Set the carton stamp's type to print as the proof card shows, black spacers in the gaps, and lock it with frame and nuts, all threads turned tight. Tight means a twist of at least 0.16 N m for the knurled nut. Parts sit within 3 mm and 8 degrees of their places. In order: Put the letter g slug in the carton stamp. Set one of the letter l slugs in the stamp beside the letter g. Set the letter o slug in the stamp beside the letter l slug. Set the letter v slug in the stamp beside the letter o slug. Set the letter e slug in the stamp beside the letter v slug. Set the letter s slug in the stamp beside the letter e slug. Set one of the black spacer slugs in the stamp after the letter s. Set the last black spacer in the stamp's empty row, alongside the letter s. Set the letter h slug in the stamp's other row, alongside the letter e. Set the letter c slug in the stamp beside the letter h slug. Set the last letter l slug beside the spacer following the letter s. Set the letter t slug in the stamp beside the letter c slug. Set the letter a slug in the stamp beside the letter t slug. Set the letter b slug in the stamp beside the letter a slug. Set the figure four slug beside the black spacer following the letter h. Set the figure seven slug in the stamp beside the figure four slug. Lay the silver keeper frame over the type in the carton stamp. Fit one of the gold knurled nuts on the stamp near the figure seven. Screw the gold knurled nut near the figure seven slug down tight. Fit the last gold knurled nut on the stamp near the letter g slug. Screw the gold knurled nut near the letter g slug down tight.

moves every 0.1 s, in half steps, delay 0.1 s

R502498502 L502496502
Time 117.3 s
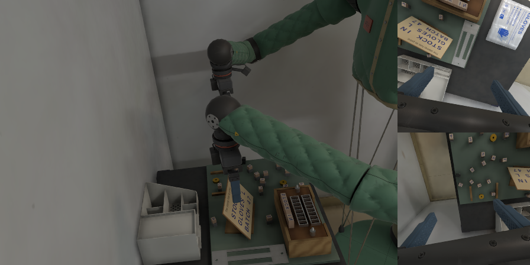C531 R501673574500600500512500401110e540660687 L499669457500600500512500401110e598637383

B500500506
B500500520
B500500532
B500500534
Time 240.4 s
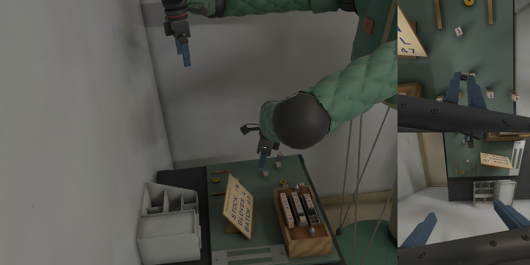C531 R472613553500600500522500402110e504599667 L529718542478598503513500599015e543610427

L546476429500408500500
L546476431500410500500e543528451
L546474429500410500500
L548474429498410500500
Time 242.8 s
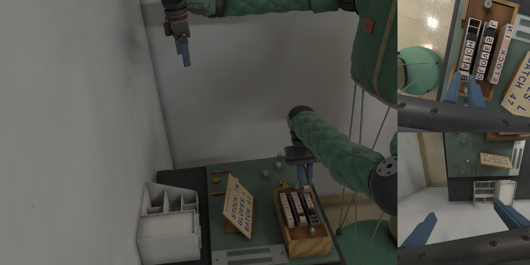C531 R471613552500600500522500402110e504599667 L556710500501598478400500498015e579626393

L502520500
L502520500
L502516502
L502514502
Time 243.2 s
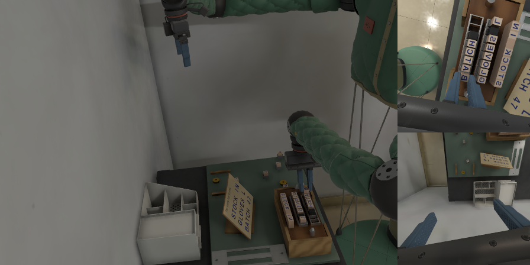C531 R471613552500600500522500402110e504599667 L556716500501598478400500498015e579628394

L500512500
L500512500
L500506500
hold
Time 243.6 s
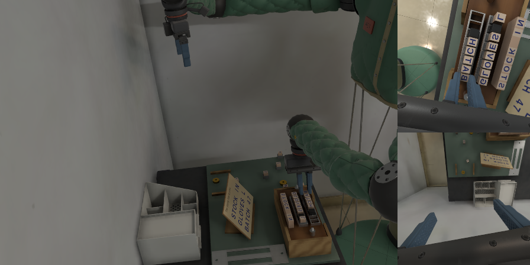C531 R472613552500600500522500402110e504599667 L556718500501598478400500498015e579630394

hold
L502498500500500500510
hold
hold
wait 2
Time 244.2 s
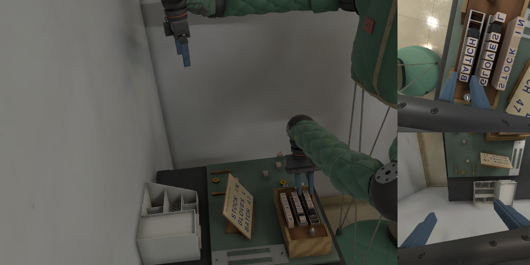C531 R471613552500600500522500402110e504599667 L556718500501598479400501498025e580630394

hold
L502492502
L502478502e492484500
L500466514
L497462540
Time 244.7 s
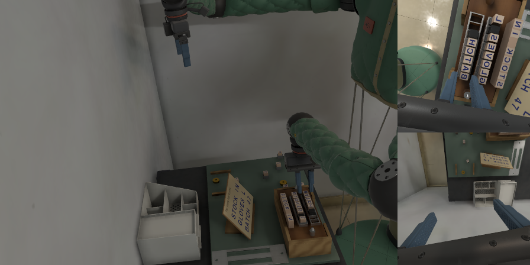C531 R472613552500600500522500402110e504599667 L556715501501598479400500498025e579628394

L496474570500502500500
L493494598500504500500
L491510612500504500500e415538599
L491516616500504502500
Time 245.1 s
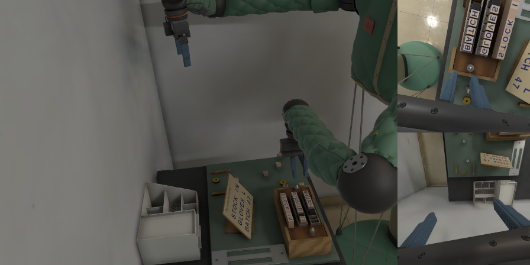C531 R471613552500600500522500402110e504599667 L554713521500598478400500500025e562633411

L493518612500504502500
L495518610500504500500
L493518612500504500500
L493518608500504500500
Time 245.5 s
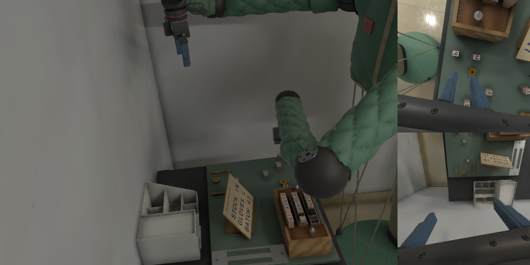C531 R471613553500600500522500402110e504599667 L552717546500598478400500503025e549643435

L493520606502504500500e459526605
L493520606502504502500e465524603
L493522604500504502500
L495524596
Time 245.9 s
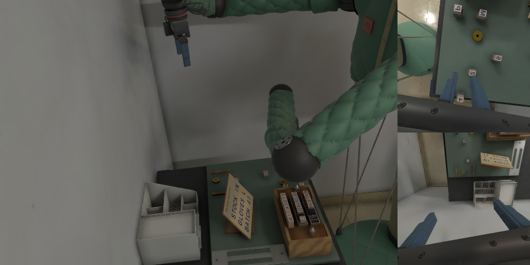C531 R471613553500600500522500402110e504599667 L550722570499597478400500506025e541649459

L496524570502502500500
L499524536
L500518512
hold
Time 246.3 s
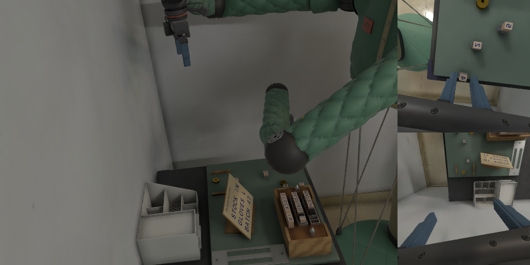C531 R471613553500600500522500402110e504599666 L549727580499598478400501507025e540653469

hold
hold
L502498500
hold
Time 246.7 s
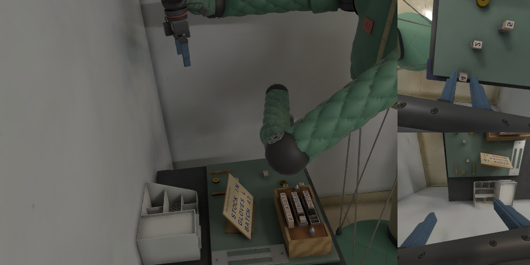C531 R471613553500600500522500402110e504599667 L549728581499598478400500507025e540654469

hold
L502498496
hold
L502498498
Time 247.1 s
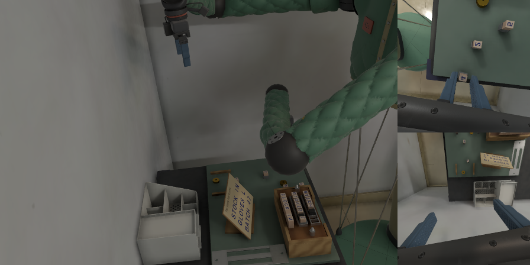C531 R471613553500600500522500402110e504599667 L549728580499598478400500507025e540654469

hold
hold
L502508498500504500500
L500520498500508502500
L500522500500506502500
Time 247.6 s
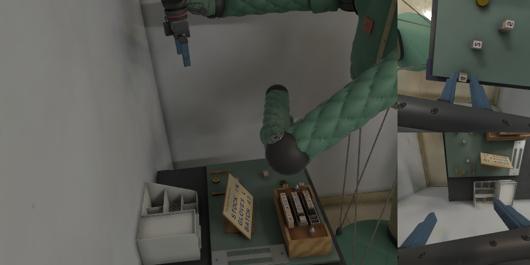C531 R471613553500600500522500402110e504599667 L549730580498598478400500509025e540654469

L502520500500502500485
L504512498
hold
hold
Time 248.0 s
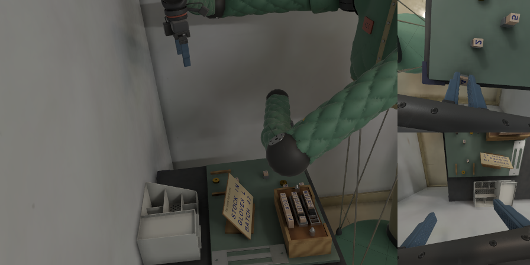C531 R471613553500600500522500402110e504599667 L549733580498598478401500511015e541655470

L502498498
L502486498
L504470492
L505454466
L506446436
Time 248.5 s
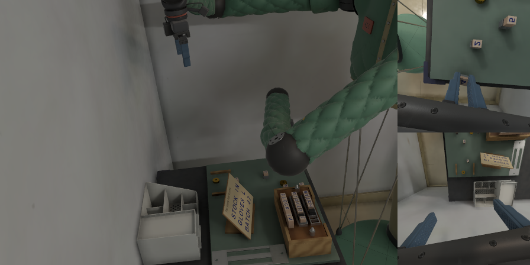C531 R471613553500600500522500402110e504599667 L549729579498598478401500511015e540653466

L507450410500498500500e509458410
L511462396500496500500e519460397
L511466388500496500500e531462389
L511470386500496500500e539460389
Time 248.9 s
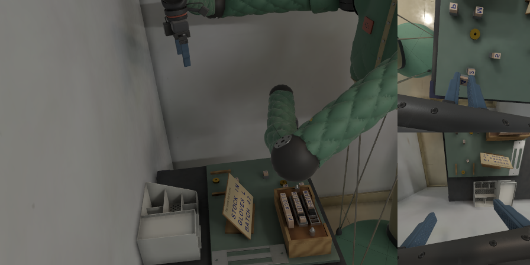C531 R471613553500600500522500402110e504599666 L550720561497598479400499509015e542646450

L509470386498494500500
L511472386
L511472386498496500500
L511472388500496500500
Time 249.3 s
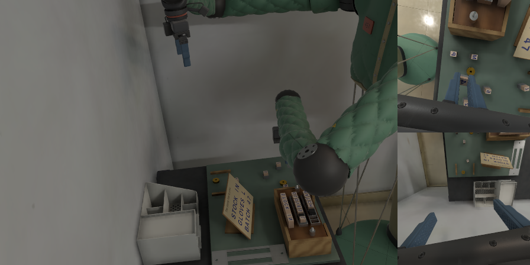C531 R471613553500600500522500402110e504599667 L552714536498598478400499506015e552637425

L511472386500494500500
L511472388
L511472388498496498500e583446406
L511472386498496498500e591442407
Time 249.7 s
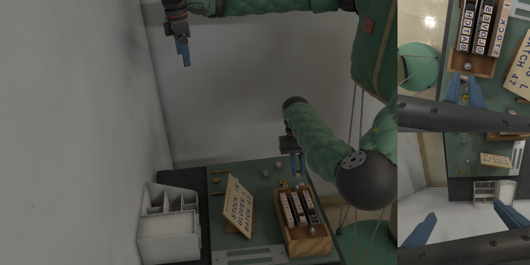C531 R472613552500600500522500402110e504599667 L554708508499598479400500502015e574624396

L511474388500496500500e602450415
L511482390500496500500e606458423
L509502402500496500500e592468441
L507520414
